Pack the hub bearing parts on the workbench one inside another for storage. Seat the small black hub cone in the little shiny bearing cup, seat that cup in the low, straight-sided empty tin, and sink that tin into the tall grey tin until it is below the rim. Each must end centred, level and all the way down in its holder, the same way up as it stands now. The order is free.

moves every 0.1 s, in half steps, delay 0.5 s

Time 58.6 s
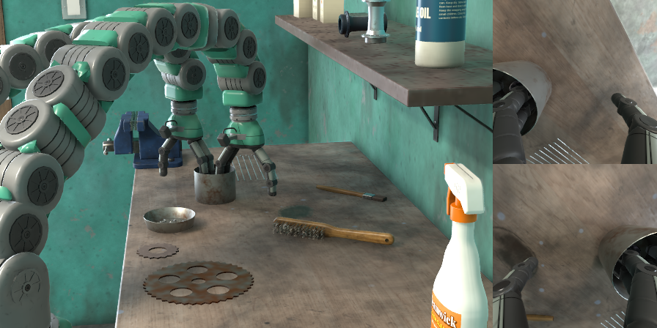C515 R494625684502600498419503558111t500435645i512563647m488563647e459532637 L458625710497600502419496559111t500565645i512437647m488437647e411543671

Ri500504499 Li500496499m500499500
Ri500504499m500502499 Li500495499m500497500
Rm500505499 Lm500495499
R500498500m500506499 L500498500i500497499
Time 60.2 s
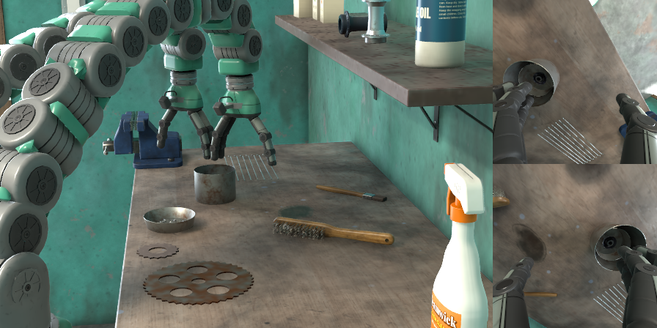C515 R492605685503600499419503558126t500427646i512573646m488573647e456525634 L459605709498600503419497558126t500574645i512427646m488427647e411538669

R500462484 L486460497502500498500
R501480490502500500500 L492478497
R500492496 L496492498
R500498500
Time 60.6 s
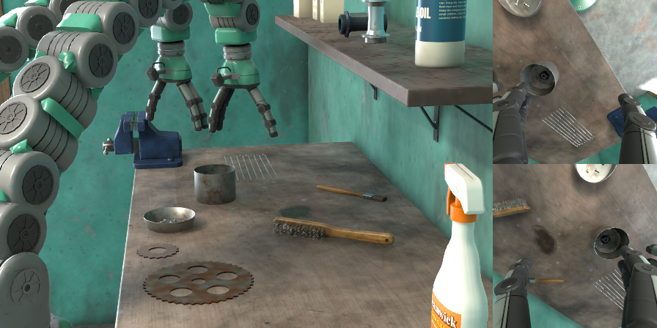C515 R493591680505600502419503558126t500425646i512574646m488574647e454514627 L454591707500600506419497558126t500575645i512426646m488426647e404526666

hold
hold
R505496492498500500500 L504508496502504496500t500496500i500504500m500504500
R510492483 L507516491505508492500t500495500i500505500m500505500
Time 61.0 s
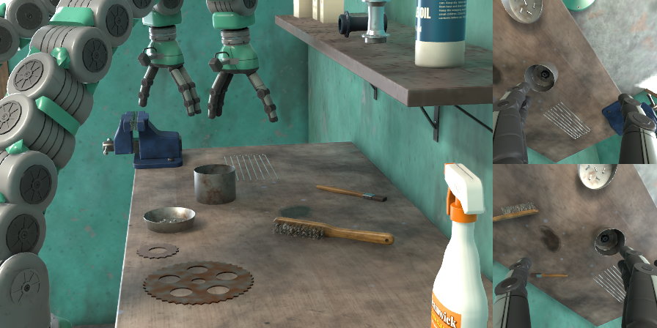C515 R493582676507600504419503558126t500425646i512574646m488574647e452509622 L451582706502600507419497558126t500575645i512426647m488426647e400519664

R517490476498500502500 L512526485507512487500t500495500i500505500
R519488470 L514532481510516483500t500496500i500504500m500504500
R519486468498500502500 L516538478512518481500t500496500i500504500m500504500e458484478
R517486472496500502500 L516532478512518483500t500499500i500501500m500501500
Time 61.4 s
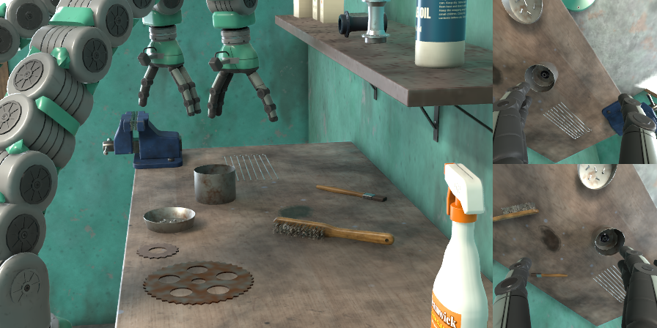C515 R493582676507600504419503558126t500425646i512574646m488574647e452509622 L451582706501600507419497558126t500575645i512426647m488426647e400519663

R515490475 L517538474510518483500t500488503i500509502m500508502
R515494475498500502500 L512534479510516485500t500499500i500500499m500499500
R517496472498500502500 L512530481509514487500t500492501i500507501m500507501
R522496464496500502500 L510530485509512489500t500504498i500497499m500497498
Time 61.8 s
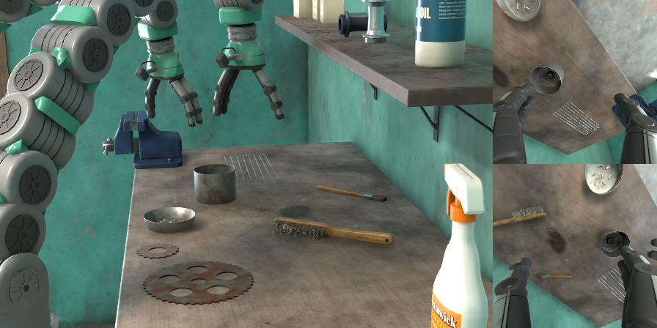C515 R496579670506600502419503558126t500425646i512574646m488574647e454508619 L454589703512598513425501566119t500569646i512433647m488432647e394514660

R524496464496500502500 L510532485509512487500m500498499
R519498472498500502500 L514534485512512485500
R512498481 L516544480514514485500
L519554476516518484500t500501500
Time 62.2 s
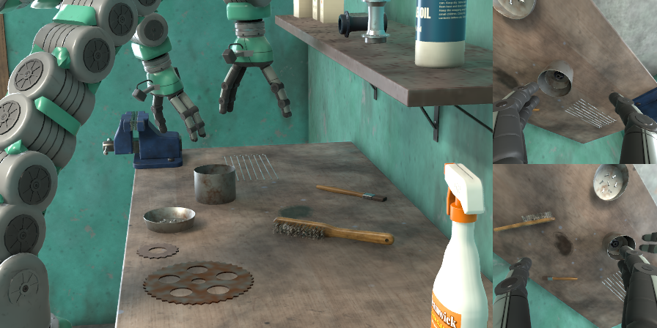C515 R500578664504600500419503558126t500425646i512574646m488574647e456506616 L457596698525595518434504575109t500563647i512437647m488436648e387513656

R500500498 L516550478516518482500
L510538483511512487500
L505522488507508493500
hold
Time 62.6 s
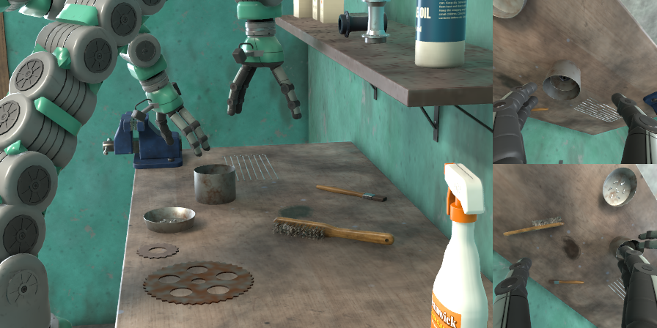C515 R504577657503600498419503558126t500425646i512574646m488574647e459506612 L461603695536590523442503581113t500565646i512436647m488435647e383514654

hold
hold
hold
L508506505t500495500i500504500m500504500
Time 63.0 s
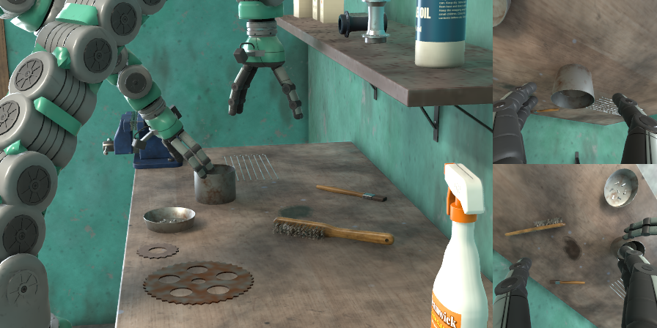C515 R504577656503600498419503558126t500425646i512574646m488574647e460505611 L464612691547584527451500587114t500566646i512435647m488435647e383518651

L515512508
L527522515i500504500
L538530522
L540532522t500491501i500507501m500507501
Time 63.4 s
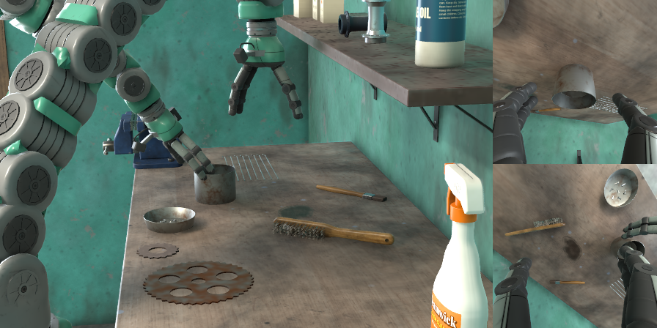C515 R504577656503600498419503558126t500425646i512574646m488574647e460505611 L464613690549583527452500588114t500566646i512435647m488435647e383518651

L534528518t500501500i500501500m500499500
L523520512t500494501i500506501m500506501
L515512510t500504499i500497499m500498499
L508506505m500499499
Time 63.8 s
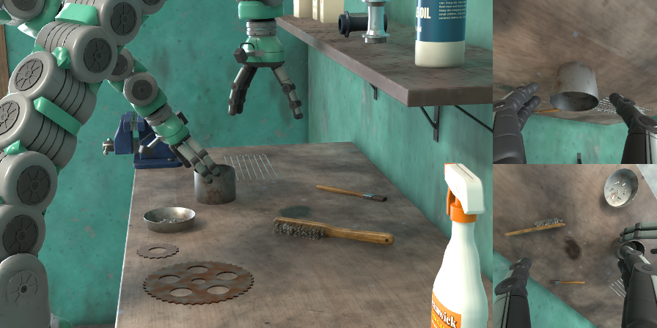C515 R504577656503600498419504558126t500425646i512574646m488574647e459505611 L467616692549583526452500588106t500561646i512439647m488439647e386521653

hold
Lt500497500i500502500m500501500
Lt500491500i500509500m500507500
Lt500487500i500512500m500511500
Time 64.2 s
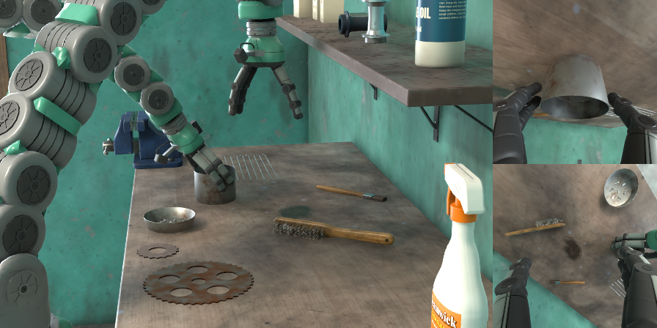C515 R504577656503600498419504558126t500425646i512574646m488574647e459505611 L475622696549583526452500588097t500557646i512444647m488442648e393528657

Li500511500m500511500
Lt500500501i500501500m500499500
Lt500496501i500507501m500504501
Lt500485500i500515500m500512500
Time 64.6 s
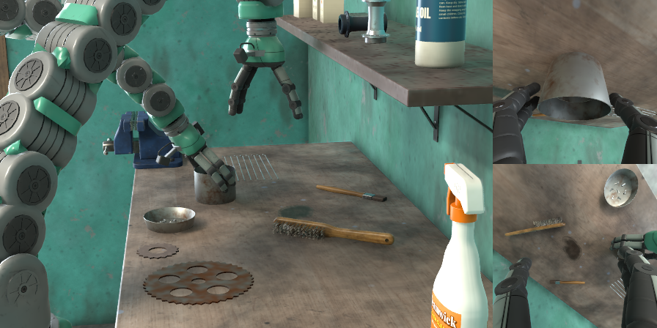C515 R504577656503600498419503558126t500425646i512574646m488574647e459505611 L476623697549583527452500588102t500560645i512441646m488441647e394529657

Lt500476499i500520500m500519500
hold
Lt500474497i500523498m500520498
hold
